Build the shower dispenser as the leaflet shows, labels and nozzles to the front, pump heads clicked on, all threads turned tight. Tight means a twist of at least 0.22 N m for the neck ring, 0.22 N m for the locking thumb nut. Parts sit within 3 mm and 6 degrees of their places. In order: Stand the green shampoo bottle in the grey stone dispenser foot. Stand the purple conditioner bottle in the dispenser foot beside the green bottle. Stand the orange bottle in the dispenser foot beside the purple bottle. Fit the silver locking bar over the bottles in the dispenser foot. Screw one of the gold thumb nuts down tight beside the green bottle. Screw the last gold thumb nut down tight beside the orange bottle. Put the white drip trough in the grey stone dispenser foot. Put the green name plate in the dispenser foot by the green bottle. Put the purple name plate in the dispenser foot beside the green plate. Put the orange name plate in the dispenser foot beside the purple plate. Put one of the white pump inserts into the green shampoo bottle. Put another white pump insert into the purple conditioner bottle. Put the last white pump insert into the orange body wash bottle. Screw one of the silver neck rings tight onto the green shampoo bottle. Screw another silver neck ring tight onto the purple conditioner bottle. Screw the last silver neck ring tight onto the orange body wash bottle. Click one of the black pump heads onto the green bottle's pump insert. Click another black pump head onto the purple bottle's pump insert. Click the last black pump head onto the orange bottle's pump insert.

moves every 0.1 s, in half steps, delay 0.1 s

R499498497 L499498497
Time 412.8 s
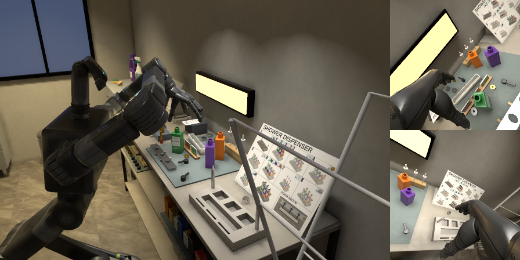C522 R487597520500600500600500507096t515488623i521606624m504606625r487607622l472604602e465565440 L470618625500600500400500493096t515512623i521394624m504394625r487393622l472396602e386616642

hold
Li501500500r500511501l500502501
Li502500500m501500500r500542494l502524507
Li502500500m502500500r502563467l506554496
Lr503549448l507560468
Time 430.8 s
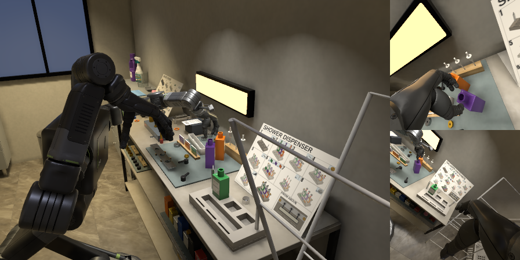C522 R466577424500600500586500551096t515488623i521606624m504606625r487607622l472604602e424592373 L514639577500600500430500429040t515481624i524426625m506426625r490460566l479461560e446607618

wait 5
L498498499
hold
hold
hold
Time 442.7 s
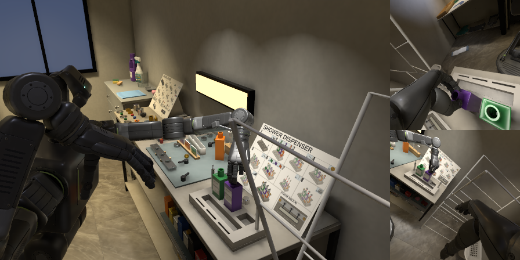C522 R462577369500600500590500544096t515488623i521606624m504606625r487607622l472604602e415592322 L532645483498600501523500597018t515469624i524437625m506436625r490457556l478459551e474615535

hold
Lt501482494i498509497
hold
Lt501487496i499507498m500506498
Lt500496499i500503499m500502499
Lt500501500i500499500m500499500
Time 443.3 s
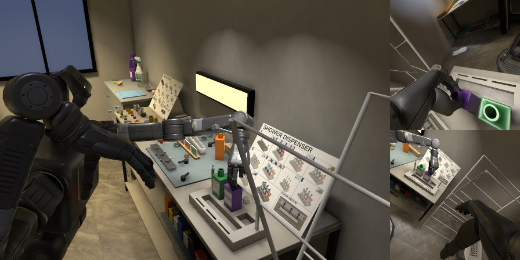C522 R462577369500600500590500544096t515488623i521606624m504606625r487607622l472604602e415592322 L532646483499600500523500597018t515470624i524437625m506436625r490457556l478459551e474615535

Lt500501500m500499500
Lt500502500i500498500m500498500
Lt500502500i500498500m500498500
Lt500506500i500494500m500494500r500501501l500501501
Lt500508500i500492500m500492500r500501502l500501504
Lt500507500m500494500r500502506l500501503
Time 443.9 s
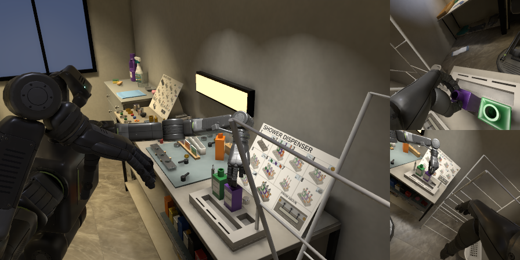C522 R462577369500600500590500544096t515488623i521606624m504606625r487607622l472604602e415592322 L532646483498600500523500597030t515475624i524431625m506430625r490458557l478459552e474615535

Lr500501504l501501505
Ll501501504
Lr501502503l501501504
L497494503r501502503
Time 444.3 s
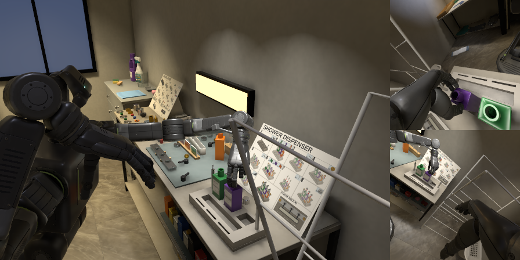C522 R462577369500600500590500544096t515488623i521606624m504606625r487607622l472604602e415592322 L532646483498600500523500597039t515480624i524426625m506426625r490459561l478461557e474615535

L498476508500496500500r500501503
L499458514500490500500e499474512
L497460530500480500500r500499501
L495472546500468500500r500499501
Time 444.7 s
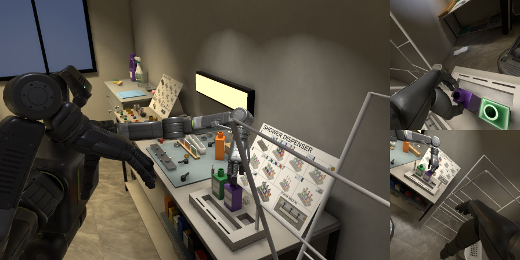C522 R462577369500600500590500544096t515488623i521606624m504606625r487607622l472604602e415592322 L532640485498600500518500598040t515481624i524426625m506426625r490461565l479461559e473612539

L497480553500462500500r500499501
L497482553500462500500
L497482553500462500500
L495482552500464500500
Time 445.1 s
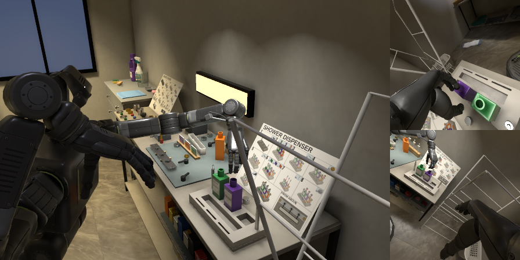C522 R462577369500600500590500544096t515488623i521606624m504606625r487607622l472604602e415592322 L532636496498600500491500600040t515481624i524426625m506426625r490460566l479461559e467613551

L495482552500464500500
L497482555500462500500
L497482555500462500500
L497482553500462498500e469490542
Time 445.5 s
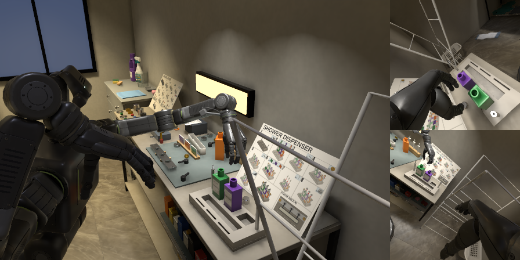C522 R462577369500600500590500544096t515488623i521606624m504606625r487607622l472604602e415592322 L531633507498600500464500593040t515481624i524426625m506426625r490460566l479461559e460613561

L496482550500464498500e467488539
L495482552500464500500
L495484552500464500500
L497486553502462500500
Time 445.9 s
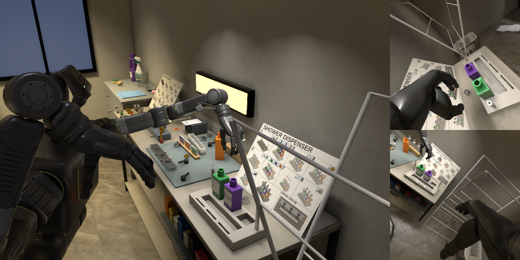C522 R461577369500600500590500544096t515488623i521606624m504606625r487607622l472604602e415592322 L531630518499600500440500580040t515481624i524426625m506426625r490460566l479461559e454611569

L497486553502462500500
L497488553500464500500
L495490552500464498500
L495492552500462498500
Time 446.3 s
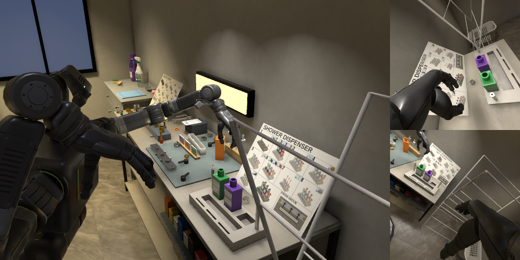C522 R462577369500600500590500544096t515488623i521606624m504606625r487607622l472604602e415592322 L530627529499600500420499561040t515481624i524426625m506426625r490460566l479461559e448610575

L496492550500462500500
L497494553500462500500
L497496551502464500500
L496496550502464500500e475490516
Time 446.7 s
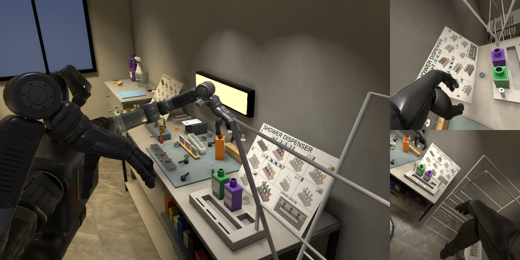C522 R462577369500600500590500544096t515488623i521606624m504606625r487607622l472604602e415592322 L530626540499600500407500536040t515481624i524426625m506426625r490460566l479461559e443609578

L496498550500464500500
L495498552500462498500
L495502552502462500500
L497502553502462500500
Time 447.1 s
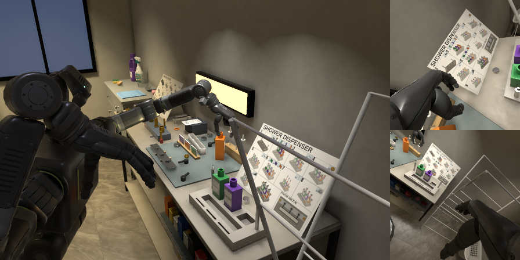C522 R462577370500600500590500544096t515488623i521606624m504606625r487607622l472604602e415592322 L530626551500600500400500509040t515481624i524426625m506426625r490460566l479461559e438608581

L497504551500462500500
L496506550500464500500
L495506552500464500500
L497506551500462498500
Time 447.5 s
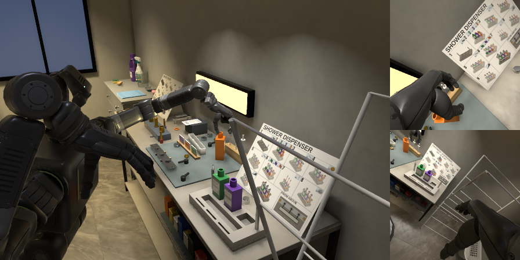C522 R462577370500600500590500544096t515488623i521606624m504606625r487607622l472604602e415592322 L529628562499600500402499482040t515481624i524426625m506426625r490460566l479461559e436608583

L497510551502462499500
L496510550502462500500
L495510552500462500500
L495510552500462500500
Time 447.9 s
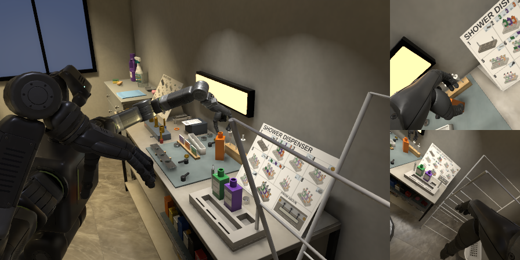C522 R462577370500600500590500544096t515488623i521606624m504606625r487607622l472604602e415592322 L529630573500600500411500455040t515481624i524426625m506426625r490460566l479461559e435609583

L497510551500464500500
L497510551502464500500e505496497
L497512551502462499500e505494497
L496510549500462498500
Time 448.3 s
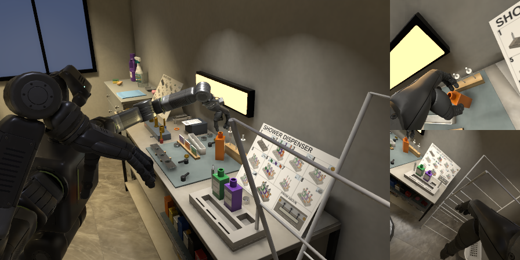C522 R462577370500600500590500544096t515488623i521606624m504606625r487607622l472604602e415592322 L529633585500600500426500432040t515481624i524426625m506426625r490460566l479461559e436608582

L496510550500464500500
L496512549500466500500
L498516543502470500500
L498520532502476500500
